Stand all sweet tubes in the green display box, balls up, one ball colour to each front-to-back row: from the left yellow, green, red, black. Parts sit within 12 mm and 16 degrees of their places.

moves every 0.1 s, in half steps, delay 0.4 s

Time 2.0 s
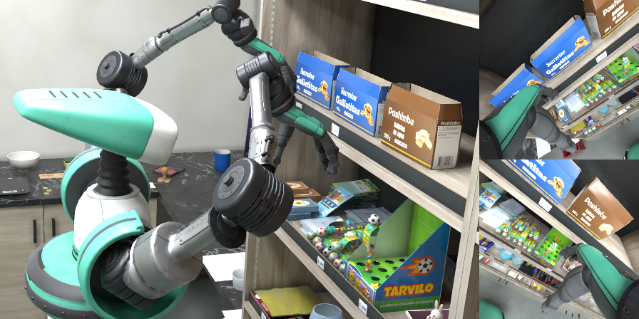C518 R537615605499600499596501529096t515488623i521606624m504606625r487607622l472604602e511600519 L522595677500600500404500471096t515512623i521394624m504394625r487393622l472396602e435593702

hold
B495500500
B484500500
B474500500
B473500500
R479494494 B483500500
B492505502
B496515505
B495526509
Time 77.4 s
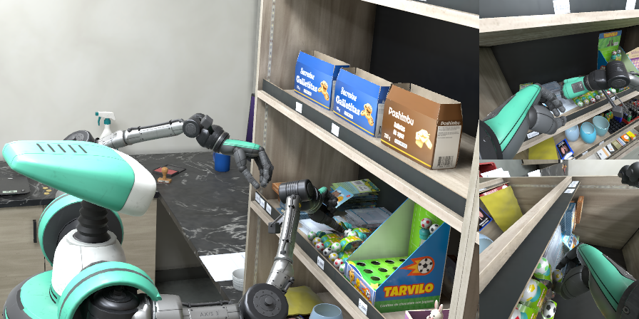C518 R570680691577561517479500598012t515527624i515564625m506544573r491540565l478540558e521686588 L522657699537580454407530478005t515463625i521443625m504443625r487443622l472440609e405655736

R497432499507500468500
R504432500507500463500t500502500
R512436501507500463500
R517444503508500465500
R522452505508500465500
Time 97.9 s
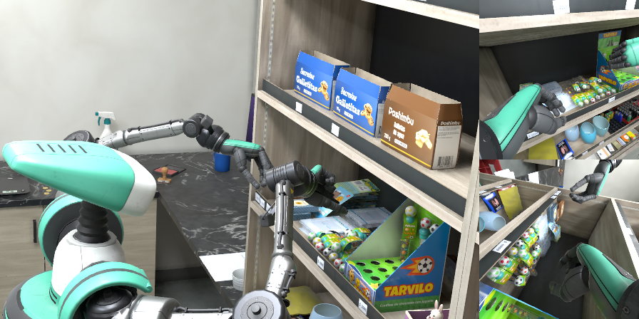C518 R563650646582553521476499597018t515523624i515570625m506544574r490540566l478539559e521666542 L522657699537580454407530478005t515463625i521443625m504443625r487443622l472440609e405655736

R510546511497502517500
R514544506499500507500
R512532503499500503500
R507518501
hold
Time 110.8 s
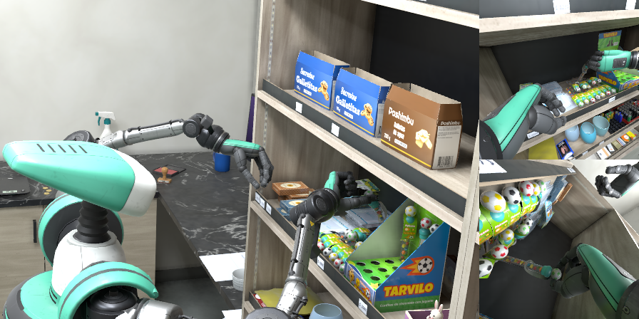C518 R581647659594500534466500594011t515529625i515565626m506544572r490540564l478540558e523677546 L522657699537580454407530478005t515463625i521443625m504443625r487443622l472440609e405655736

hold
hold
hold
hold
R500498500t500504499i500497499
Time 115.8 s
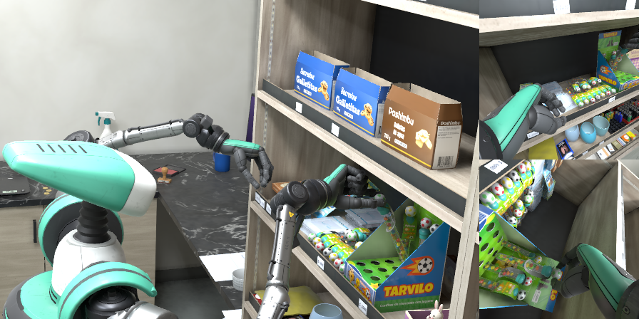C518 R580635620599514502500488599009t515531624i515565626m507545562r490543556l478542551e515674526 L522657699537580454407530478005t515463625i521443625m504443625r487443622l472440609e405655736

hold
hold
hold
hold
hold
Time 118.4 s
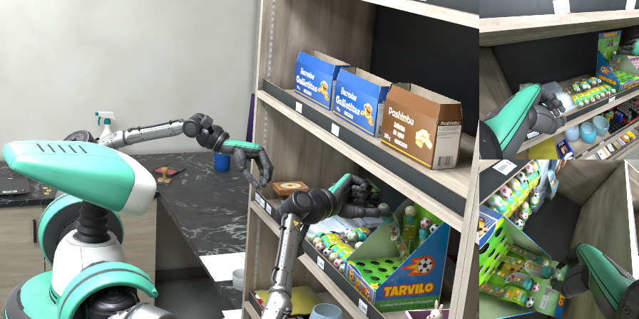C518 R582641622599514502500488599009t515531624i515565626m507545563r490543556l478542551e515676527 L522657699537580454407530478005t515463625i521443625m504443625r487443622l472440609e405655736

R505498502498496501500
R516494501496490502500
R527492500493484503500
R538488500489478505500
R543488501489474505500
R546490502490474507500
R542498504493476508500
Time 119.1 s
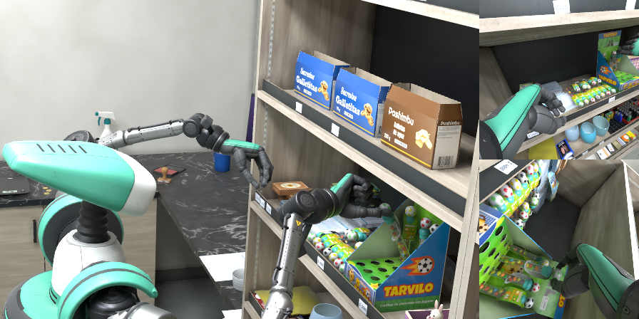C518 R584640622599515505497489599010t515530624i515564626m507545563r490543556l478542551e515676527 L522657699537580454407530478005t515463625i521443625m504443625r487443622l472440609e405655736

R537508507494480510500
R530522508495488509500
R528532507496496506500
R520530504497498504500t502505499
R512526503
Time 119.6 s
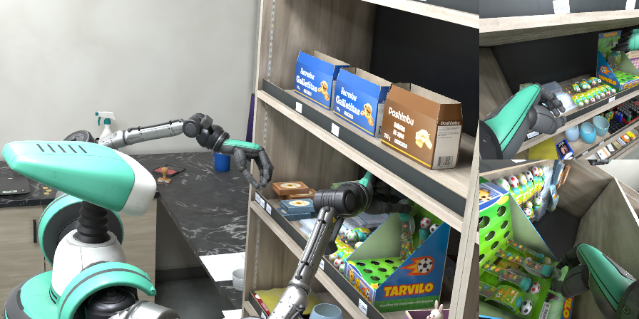C518 R594638624595521523477496597010t514530624i515564626m507545563r490543556l478542551e517673531 L522657699537580454407530478005t515463625i521443625m504443625r487443622l472440609e405655736

R510526502497500504500t502502500i500499500m500500502r500499501l500500501
R512524503t503497501i500503501m500498506r500498504l501499504e498498496
Rt502492501i499508501m500499507r500498507l501497505
Rt503491501i499508500m500499507r500499505l500499504
Rt506493501m499500506
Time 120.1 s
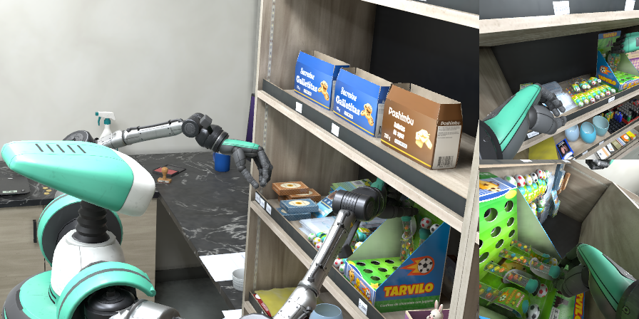C518 R598642625593525528471497596002t513535623i516558624m507545562r490543556l478542551e519674534 L522656699538580454407531478005t515463625i521443625m504443625r487443622l472440609e405655736

R505506502t506497501i500503500r500500502l500500502
Rt501499500m500500503
Rt500501500m500500502r500500502l500500502
R497496499m500500502r500500502l500500502
R500494500m500500502
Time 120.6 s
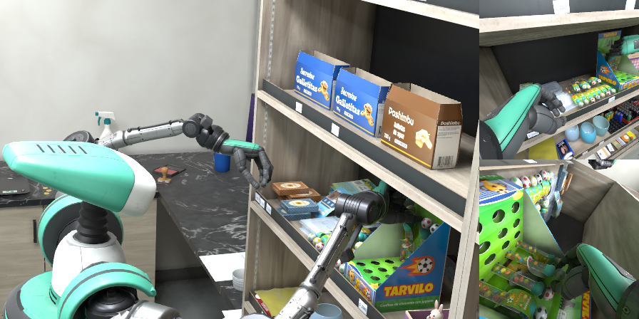C518 R600645625592527528472498596014t514526624i515567625m507544570r490541562l478540556e519674534 L523657699537580454407530478005t515463625i521443625m504443625r487443622l472440609e405655736

hold
hold
R499498498
hold
hold
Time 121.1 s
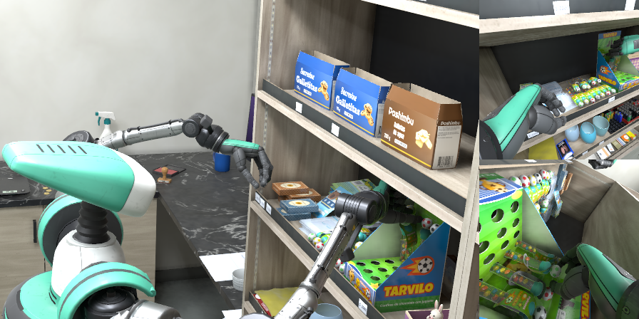C518 R600644625592527528472498596015t515526624i515568625m506544573r490541565l478539559e519673534 L522656699538580454407531478005t515463625i521443625m504443625r487443622l472440609e405655736

hold
hold
hold
hold
hold
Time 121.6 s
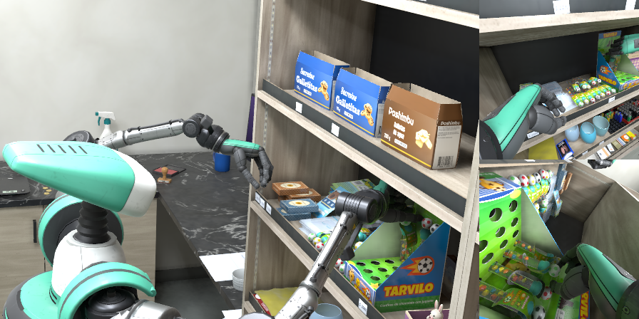C518 R600644625592527528472498596015t515526624i515568625m506544574r490541566l478539559e519673534 L522657699537580454407530478005t515463625i521443625m504443625r487443622l472440609e405655736

hold
hold
hold
hold
hold
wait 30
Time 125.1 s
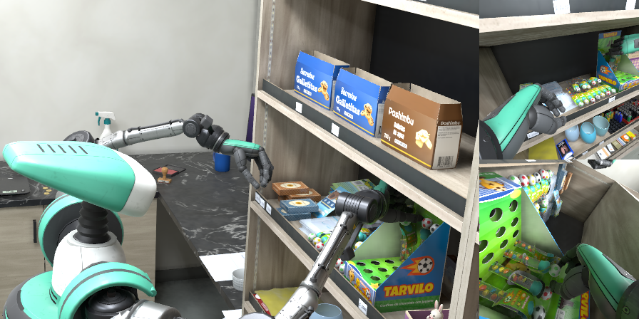C518 R600644625592527528472498596015t515526624i515568625m506544574r490541566l478539559e519673534 L522657699537580454407530478005t515463625i521443625m504443625r487443622l472440609e405655736

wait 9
R492496497
R482494495
R469490491
R458488487t500503500i500498500
R447488479501496497500t499505500i500492500
R441492475502492495500i500490500
R439496474501490493500t500504500i500495500
R443498474499488494500t500504500i500496500
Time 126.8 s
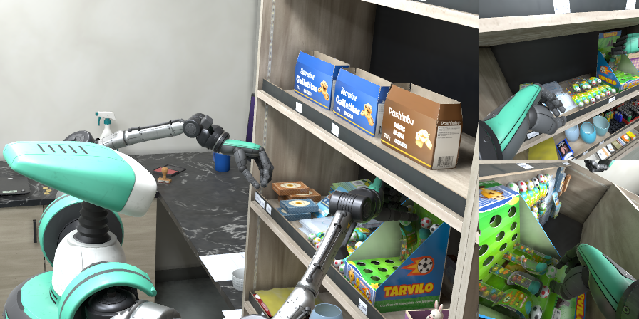C518 R596643624592527528472498596015t515526624i515568625m506544574r490541566l478539559e518673532 L522657699537580454407530478005t515463625i521443625m504443625r487443622l472440609e405655736

R467508478496486497500t500504500
R494516483498484501500t500502499i500496499
R513520489499484503500t500506498i501492498m500500498r500500498l501500498
R520518495500488504500t500501500i500501500m500500501r500499501l501500500
R521512501499492503500i500502501m500500501
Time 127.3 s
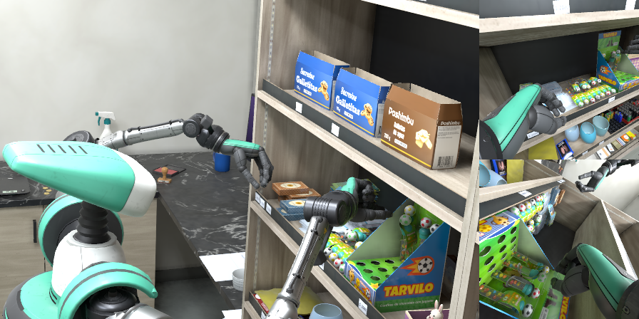C518 R581641618591522534465499594004t515532624i516560626m506544574r490541566l478539559e512675521 L522657699537580454407530478005t515463625i521443625m504443625r487443622l472440609e405655736

R516508506
R519508511498500501500
R524510513e509496514
R524508513
R523502511
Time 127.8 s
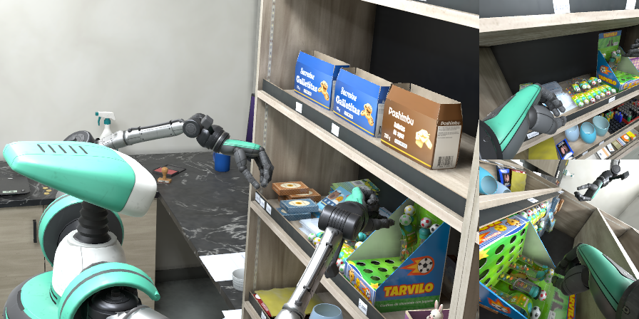C518 R584645617587524544455499589000t515535624i516558625m506544575r490540566l479539559e511678520 L523657699537580454407530478005t515463625i521443625m504443625r487443622l472440609e405655736

R519500511
R517496507
R514496506
R514496506
R515496508
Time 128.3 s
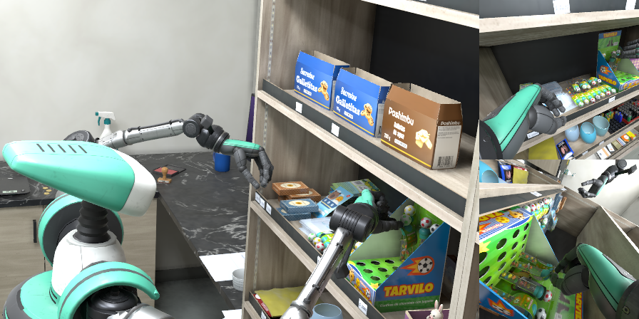C518 R590647620587525543456500590001t515535624i516558626m506544575r490540566l479539559e514678524 L522657699537580454407530478005t515463625i521443625m504443625r487443622l472440609e405655736

R515496508
R515496508
R513496509
R512496506
R508498503
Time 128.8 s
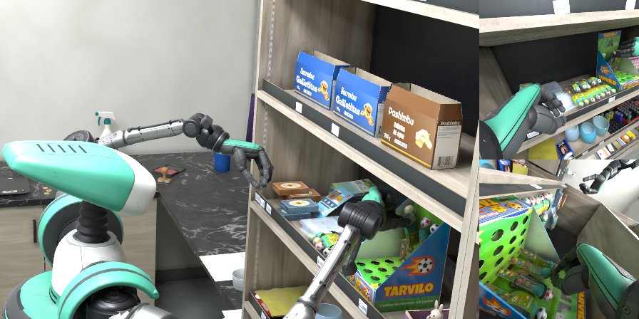C518 R594646622587525543456500590001t515535624i516558626m506544575r490540566l479539559e516677528 L522657699537580454407530478005t515463625i521443625m504443625r487443622l472440609e405655736

hold
R500498500
R494498496
R488498493
R477496489
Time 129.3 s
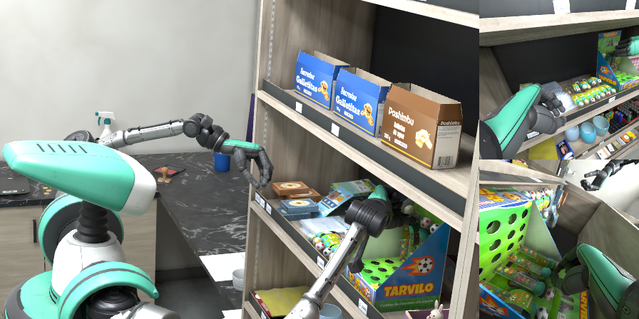C518 R597646623587525543456500590001t515535624i516558626m506544575r490540566l479539559e518677532 L522657699537580454407530478005t515463625i521443625m504443625r487443622l472440609e405655736

R471494485
R471494485
R477496489
R488498494
hold
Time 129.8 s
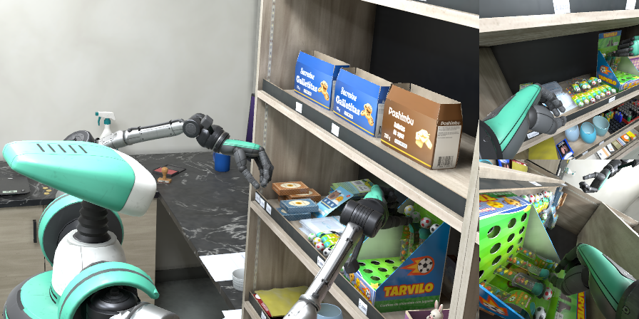C518 R594645622587524543456500590001t515535624i516558626m506544575r490540566l479539559e517677530 L522657699537580454407530478005t515463625i521443625m504443625r487443622l472440609e405655736

R500500500
hold
hold
hold
hold
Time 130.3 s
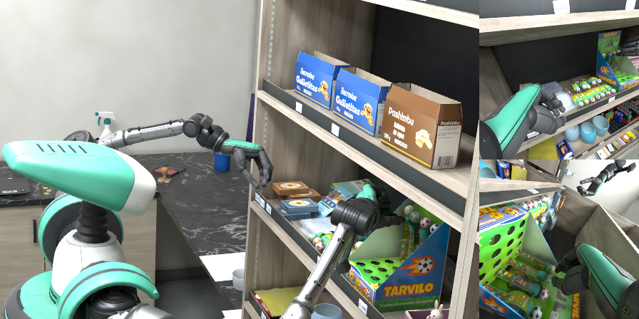C518 R590645620587524543456500590001t515535624i516558626m506544575r490540566l479539559e515677526 L522657699537580454407530478005t515463625i521443625m504443625r487443622l472440609e405655736

hold
hold
hold
hold
hold
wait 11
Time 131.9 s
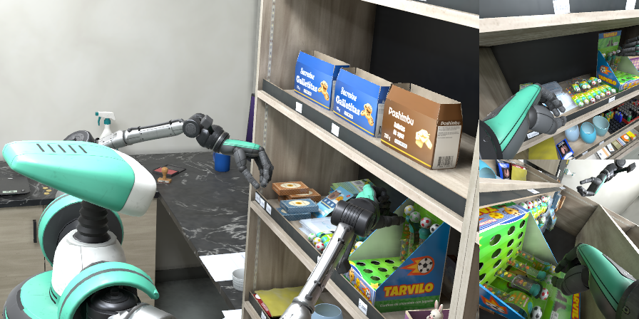C518 R590645620587525543456500590001t515535624i516558626m506544575r490540566l479539559e515677526 L522657699537580454407530478005t515463625i521443625m504443625r487443622l472440609e405655736

hold
hold
hold
hold
hold
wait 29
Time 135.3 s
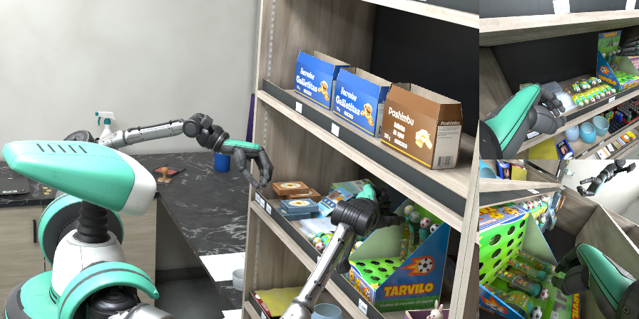C518 R590645620587525543456500590001t515535624i516558626m506544575r490540566l479539559e515677526 L522657699537580454407530478005t515463625i521443625m504443625r487443622l472440609e405655736

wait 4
R491496495t500496500i499504500
R480492492t500491500i499510500
R468486489e484490477
R458482491500504500500t500499500i500501500
R447474510500510500500t500497500i500503500
R440472536497516504500t500496500i500503500
R437482566496518511500
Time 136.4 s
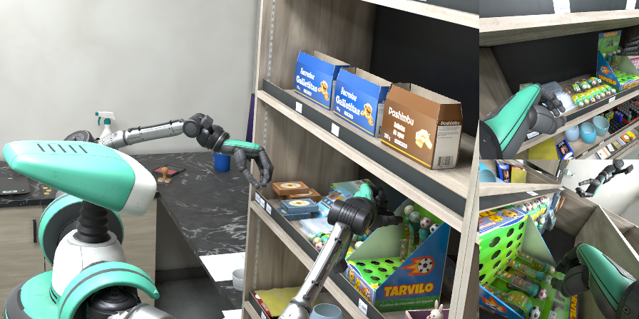C518 R588644619587524543456500590009t515530624i515564626m506544575r490540566l479539559e514677525 L523657699537580454407530478005t515463625i521443625m504443625r487443622l472440609e405655736

R441500589495516518500
R447514601493510521500
R454522602493506521500
R475536599494498519500e527478574
R493550597493488517500e523496566
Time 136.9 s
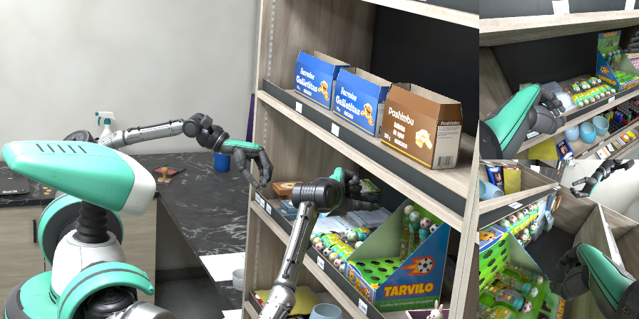C518 R574639626590529533466500594017t515524624i515569626m506544575r490540566l479539559e513672524 L522656699537580454407530478005t515463625i521443625m504443625r487443622l472440609e405655736

R510558593494480516500e525508570
R514562589494480516500e521516570
R521564574492484520500e515518564
R523556556490488520500e510512557
R522548532492494520500e507508541
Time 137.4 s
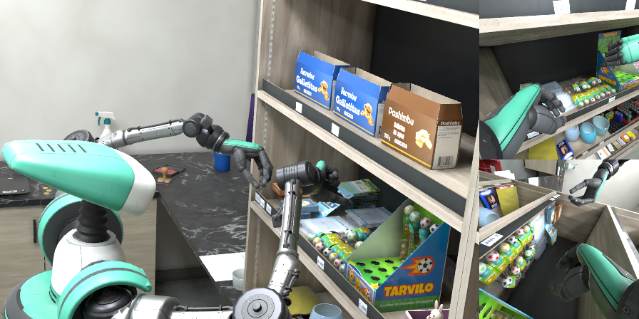C518 R566648652583546531464501593018t515524624i515569626m506544575r490540566l479539559e521666542 L522656699537580454407530478005t515463625i521443625m504443625r487443622l472440609e404654736

R518530514493498517500
R510516502
hold
hold
hold
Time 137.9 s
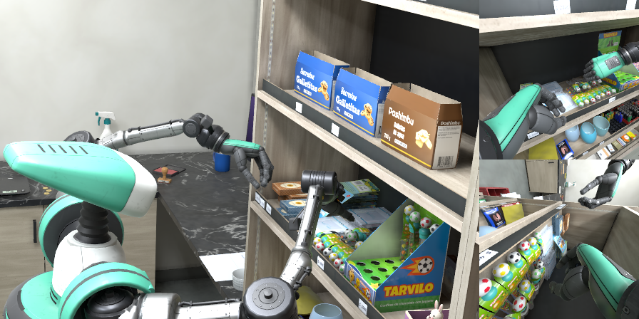C518 R571663667570562536455500589018t515524624i515569626m506544575r490540566l479539559e524668558 L522657700537580454407530478005t515463625i521443625m504443625r487443622l472440609e405655736

hold
hold
hold
hold
hold
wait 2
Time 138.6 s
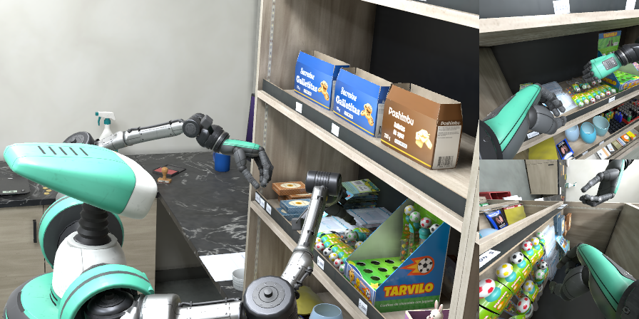C518 R571665667569564535455500589018t515524624i515569626m506544575r490540566l479539559e525669559 L522657699537580454407530478005t515463625i521443625m504443625r487443622l472440609e405655736

hold
hold
hold
hold
hold
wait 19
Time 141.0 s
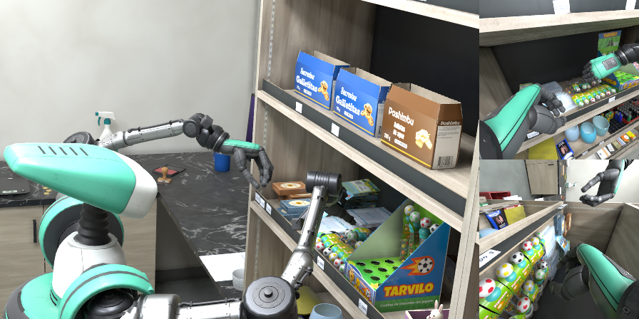C518 R571665667569564535455500589018t515524624i515569626m506544575r490540566l479539559e525669559 L522657699537580454407530478005t515463625i521443625m504443625r487443622l472440609e405655736

hold
hold
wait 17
R503508501503498496500
R507520501505498491500
R511536499506498486500
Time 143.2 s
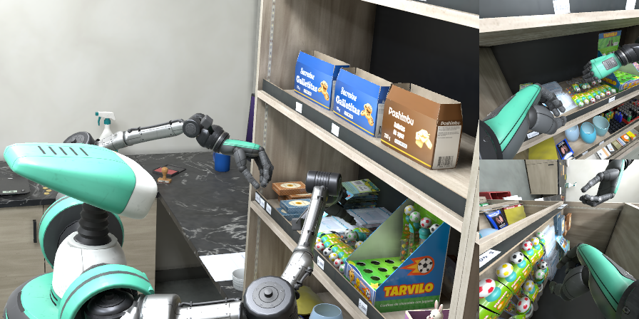C518 R571665667569564535455500589018t515524624i515569626m506544575r490540566l479539559e525669559 L522657699537580454407530478005t515463625i521443625m504443625r487443622l472440609e405655736

R513544500508498485500
R512544503507498488500
R511536504505498491500
R509524505
R508514503
hold
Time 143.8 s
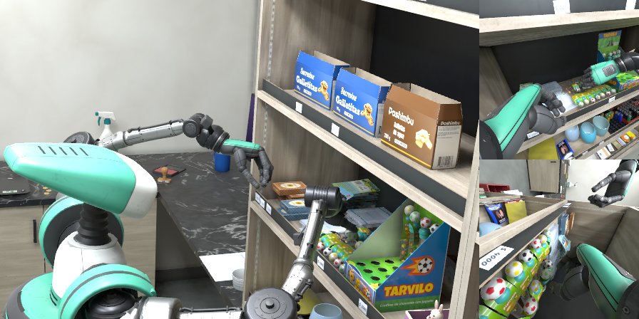C518 R573671667573557538453500588018t515524624i515569626m506544575r490540566l479539559e525674556 L522657699537580454407530478005t515463625i521443625m504443625r487443622l472440609e405655736

hold
R500500500
Rt501505500i500494499
hold
Ri500494500
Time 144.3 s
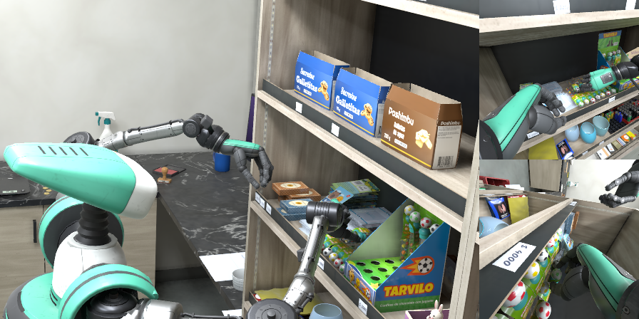C518 R576676668575553540453500588018t514524624i515569626m506544575r490540566l479539559e525678555 L522657699537580454407530478005t515463625i521443625m504443625r487443622l472440609e405655736

Rt500504500i500496500
Rt500501500i499500500m500500499r500501499
Rl500500499
Ri500501499m500500498r500500498
Rt500502500i500498500
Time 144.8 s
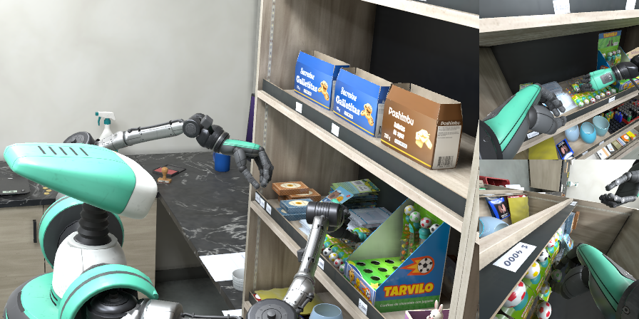C518 R576676668575553540453500588012t515527624i515565625m506544575r490540566l479539559e525678555 L522657699537580454407530478005t515463625i521443625m504443625r487443622l472440609e405655736

hold
hold
hold
hold
hold
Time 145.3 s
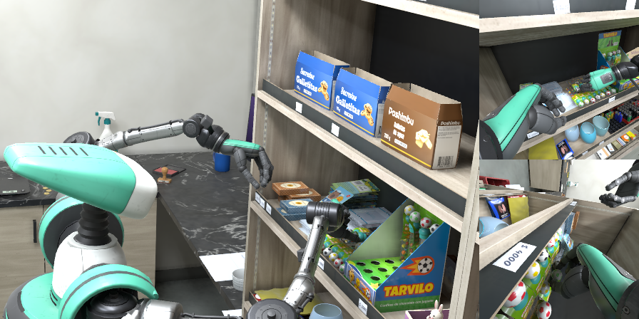C518 R576676668575553540453500588012t515528624i515565625m507544573r490540565l479539559e525678555 L522657699537580454407530478005t515463625i521443625m504443625r487443622l472440609e405655736

hold
hold
hold
hold
hold
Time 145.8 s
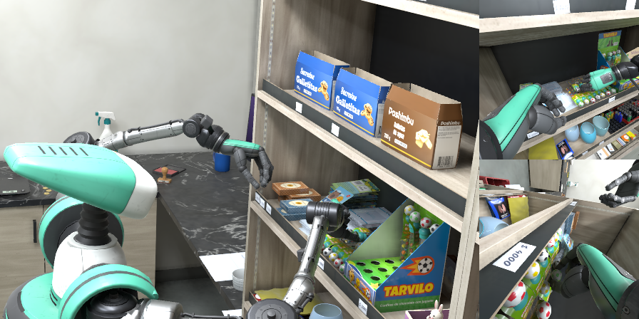C518 R576676668575553540453500588011t515528625i515565626m507544573r490540565l479539558e525678555 L522657699537580454407530478005t515463625i521443625m504443625r487443622l472440609e405655736

hold
hold
Rt500501500i500499500
Rt500499500i500501500
Rt500498500i500502500
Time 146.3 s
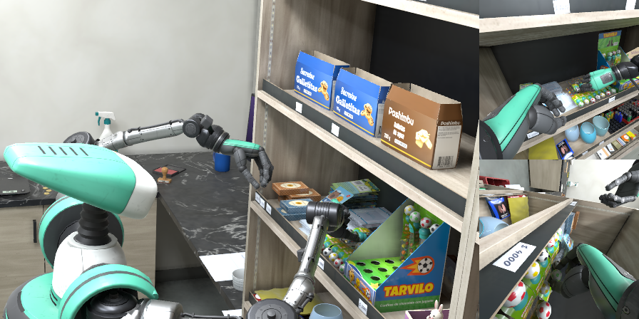C518 R576676668575553540453500588011t515528625i515565626m507544573r490540565l479539558e525678555 L522657699537580454407530478005t515463625i521443625m504443625r487443622l472440609e405655736

Rt500497500i500502500
Rt500497500i500503500
Rt500497500i500504500
hold
Rt501498500
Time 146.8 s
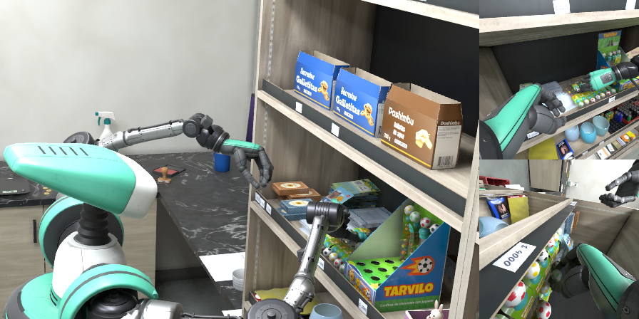C518 R576676668575553540453500588013t515527625i515566626m507544573r490540565l479539558e525678555 L522657699537580454407530478005t515463625i521443625m504443625r487443622l472440609e405655736

Rt501498500
hold
R502498499
R503498501
R503498501
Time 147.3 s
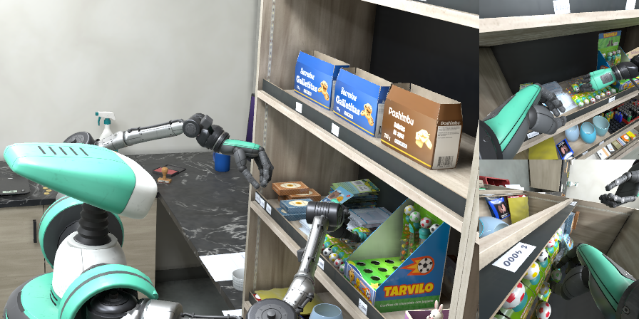C518 R576676668575553540453500588018t514524625i515570626m507544573r490540565l479539558e525678555 L522657699537580454407530478005t515463625i521443625m504443625r487443622l472440609e405655736

R503498501
Rt501500500i500497500m500500502r500500502l500500501
Rt500506500i500493500
hold
Ri500492500
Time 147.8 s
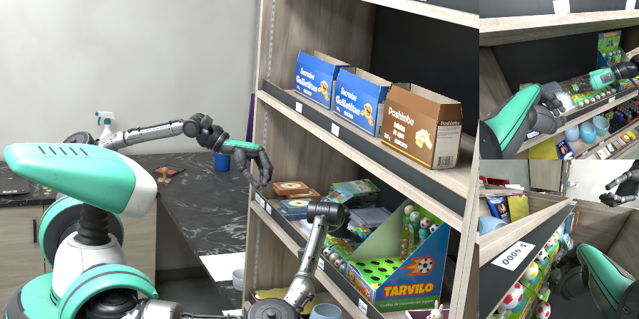C518 R576676668575553540453500588019t515523625i515570626m507544573r490540565l479539558e525678555 L522657699537580454407530478005t515463625i521443625m504443625r487443622l472440609e405655736

Rt500505500i501492500
Rt500502499i500496499m500500499r500500499
Rt500502499l500500499
Rm500500498r500501498
hold
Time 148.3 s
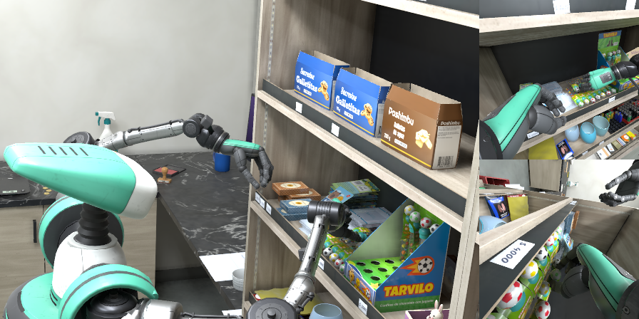C518 R576676668575553540453500588011t515527625i515564626m507544574r490540566l479539559e525678555 L522657699537580454407530478005t515463625i521443625m504443625r487443622l472440609e405655736

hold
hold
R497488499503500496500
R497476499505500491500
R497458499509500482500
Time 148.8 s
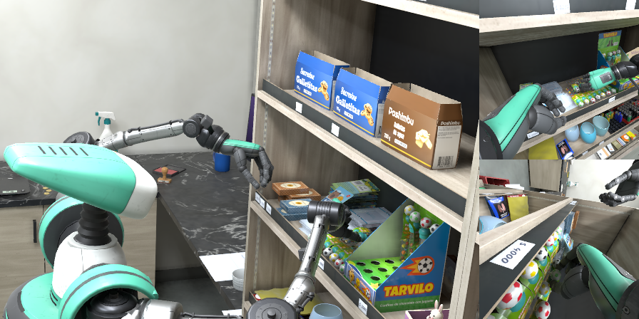C518 R576676668575553540453500588012t515527625i515562626m507544573r491541565l479539559e525678555 L522657699537580454407530478005t515463625i521443625m504443625r487443622l472440609e405655736

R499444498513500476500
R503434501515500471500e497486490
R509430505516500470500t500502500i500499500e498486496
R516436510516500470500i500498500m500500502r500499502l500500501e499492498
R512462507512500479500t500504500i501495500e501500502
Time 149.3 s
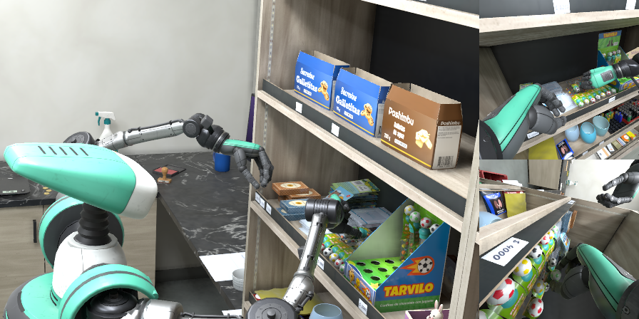C518 R576671668578547542453500588011t515527624i515562626m507544573r491541564l479539558e525677554 L522657699537580454407530478005t515463625i521443625m504443625r487443622l472440609e405655736

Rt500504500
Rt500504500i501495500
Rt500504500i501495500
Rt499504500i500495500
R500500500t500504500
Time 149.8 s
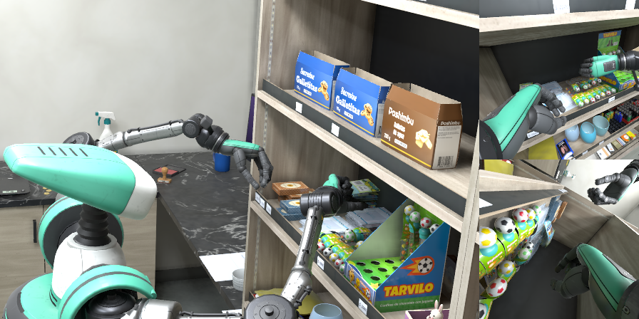C518 R579656670586522546453500588006t515531624i516558626m507544574r491540566l479539559e525675553 L522657699537580454407530478005t515463625i521443625m504443625r487443622l472440609e405656736

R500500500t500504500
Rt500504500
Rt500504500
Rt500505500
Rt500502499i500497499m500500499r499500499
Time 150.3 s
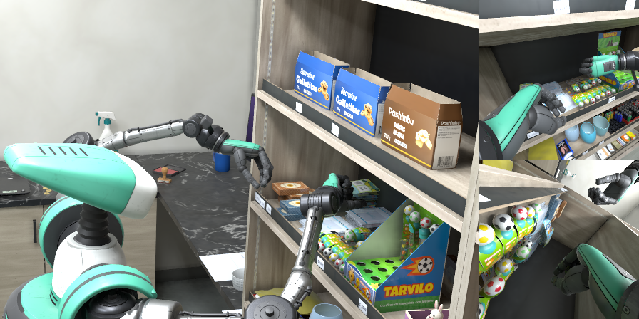C518 R579655670586521546453500588000t515537624i517551626m507544574r491540566l479539559e525675553 L522657699537580454407530478005t515463625i521443625m504443625r487443622l472440609e405655736

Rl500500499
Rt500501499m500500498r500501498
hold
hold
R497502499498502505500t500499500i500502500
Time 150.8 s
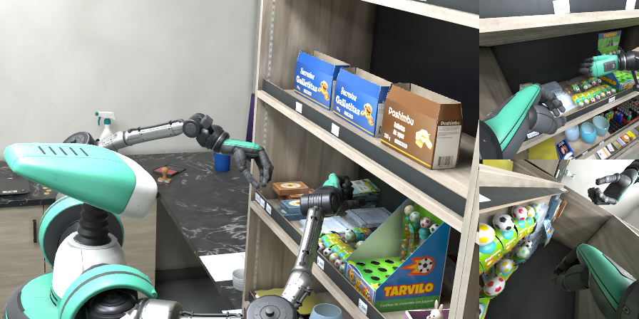C518 R579655670586521546453500588000t515540625i516552626m507544574r490540566l479539559e525675553 L522657699537580454407530478005t515463625i521443625m504443625r487443622l472440609e405655736

R492506497496506511500t500492500i499510501m500500501r500500501l501500501
R487510495492510520500t500486500i498518501m500500502
R481514494489514528500t500486500i498517500r500500502
R479516494489516532500
R479518494487516533500i500504499
R479518494487516533500
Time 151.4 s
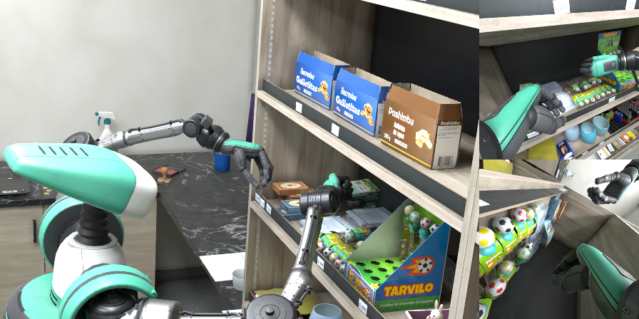C518 R578656669586524544454499589000t515537624i516553626m507544573r490541564l479539559e525675554 L522657699537580454407530478005t515463625i521443625m504443625r487443622l472440609e405655736

R479518494487516533500
R484516494489514528500
R488512494490510520500
R494506496494506512500
hold
